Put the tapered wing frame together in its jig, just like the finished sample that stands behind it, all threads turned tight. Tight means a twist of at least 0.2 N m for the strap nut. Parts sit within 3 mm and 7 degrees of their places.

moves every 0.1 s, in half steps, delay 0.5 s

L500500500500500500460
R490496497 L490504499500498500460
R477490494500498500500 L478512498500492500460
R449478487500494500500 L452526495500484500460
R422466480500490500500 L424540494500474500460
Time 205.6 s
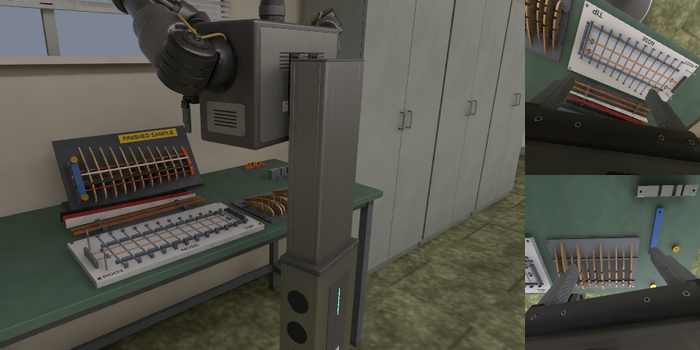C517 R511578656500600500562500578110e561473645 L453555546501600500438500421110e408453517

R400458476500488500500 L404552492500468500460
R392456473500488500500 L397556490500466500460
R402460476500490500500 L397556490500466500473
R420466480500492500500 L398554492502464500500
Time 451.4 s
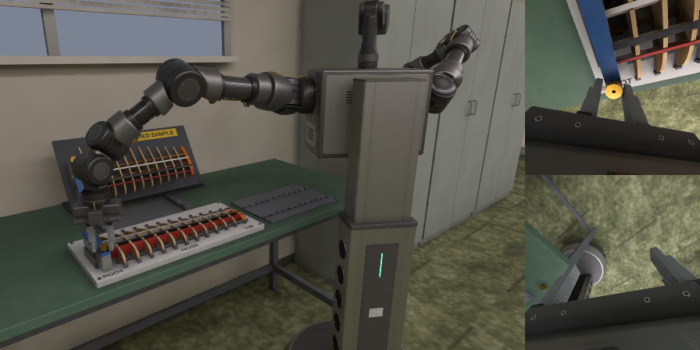C517 R663592693500600500596500526110e695487652 L395622477500600500598500521031e446517506

L500500500500386500500
L500500500498386500500
L500500500498388500500
L500500502500388500500
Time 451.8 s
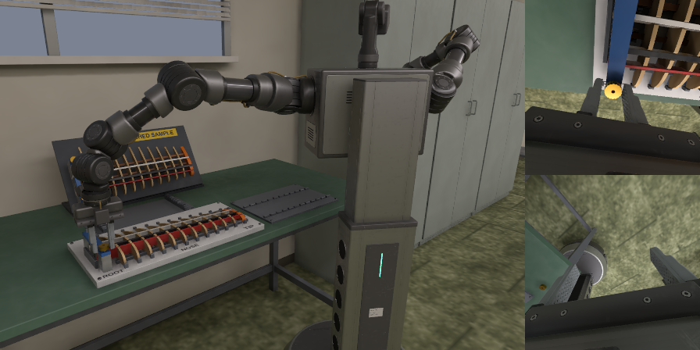C517 R663592693500600500596500526110e695487652 L395621478500600500577500563031e447519504

L500500500500386500500e501536494
L500500500500386500500
L500500500500386500500
L502500500500388500500
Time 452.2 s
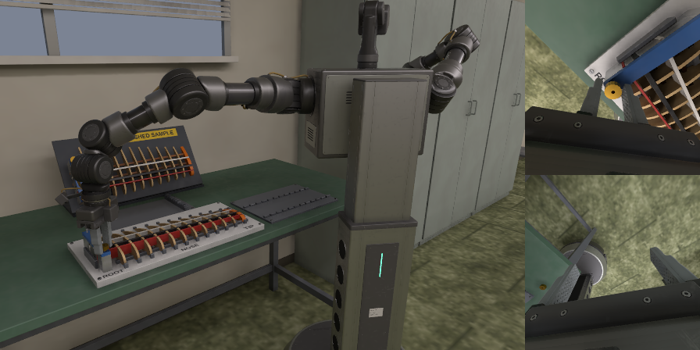C517 R663592693500600500596500526110e695487652 L395622477500600500510500600031e449524502

L502500500500388500500
L502498500498388500500e500506500
L500498500498388500500e500496502
L500500500500386500500e500496500
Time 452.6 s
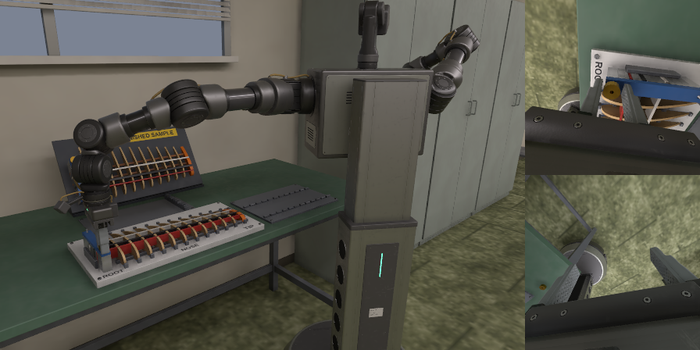C517 R663592693500600500596500526110e695487652 L395622477500600501436499577031e449530501

L500502500500386500500e498500502
L500500500500386500500e498500500
L500498500500386500500e500502502
L500500500500386500500e498500502
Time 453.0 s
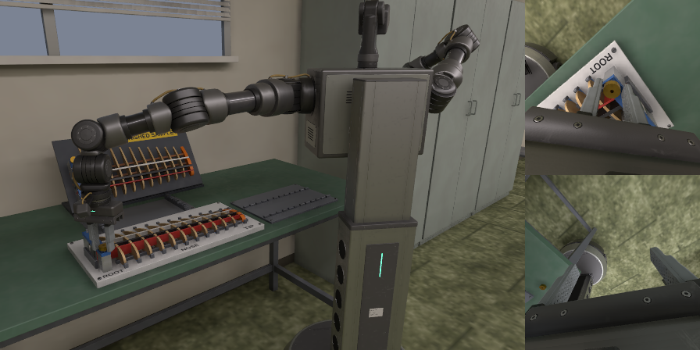C517 R663591693500600500596500527110e695487652 L395621477500600500400500510031e449534500

L500500500500386500500e498498502
L500500502500388500500
L500500500500386500500e500500502
L500500500500386500500e500500502
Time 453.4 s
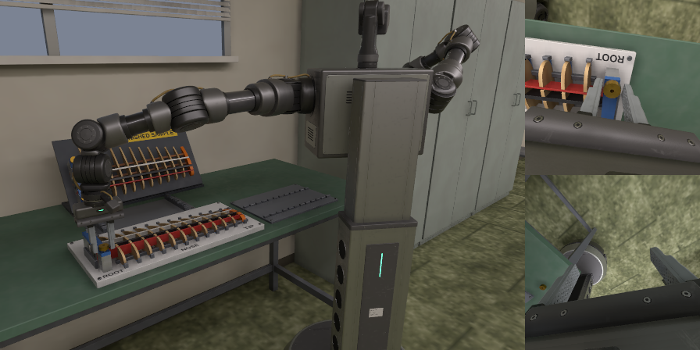C517 R663592693500600500596500526110e695487652 L395622477500600500422500437031e449534501

L502498498498386500500e500494496
L500498502498386500500e500498500
L502500500500386500500e502498500
L500500500500410500500
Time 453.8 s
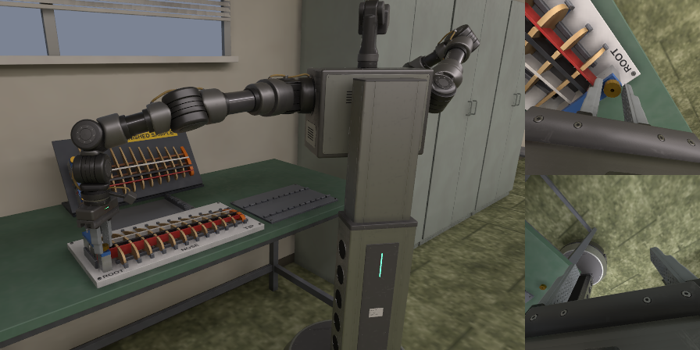C517 R663592693500600500596500526110e695487652 L395622478500600500490500401031e449534501

L500500500500452500500
L500502502500484500500
L500500500
L500500500500500500469
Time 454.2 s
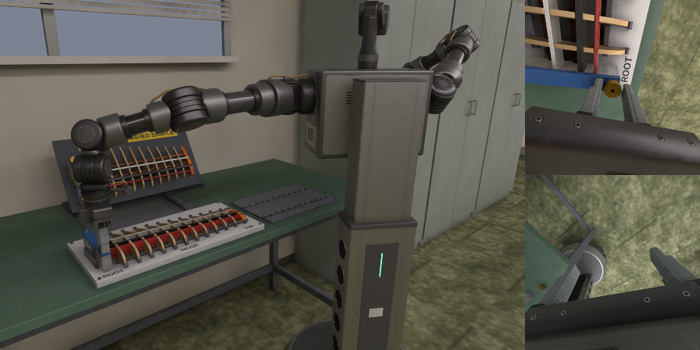C517 R663592693500600500596500526110e695487652 L395622477500600500563499423031e449534501

hold
L500500500
hold
hold
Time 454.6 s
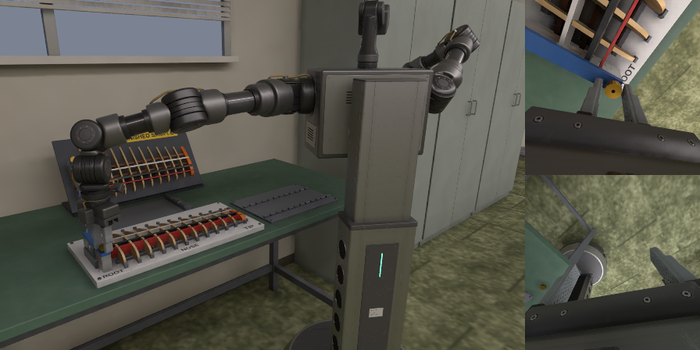C517 R663592693500600500596500526110e695487652 L395622478500600500584500446031e448534501

hold
L498500500500526502500
L498500500500568502500
L498500500500602500500
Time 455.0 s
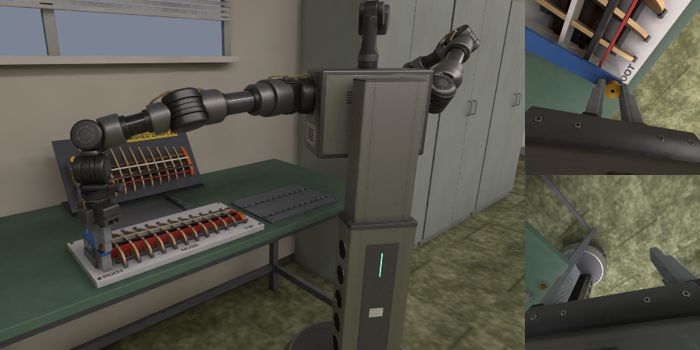C517 R663592693500600500596500526110e695487652 L395622477501600500584499446022e448535501

L498500500500614500500
L498500500500616500500e502464502
L498500500500616500500
L498500500500618500500
L498500500500616498500
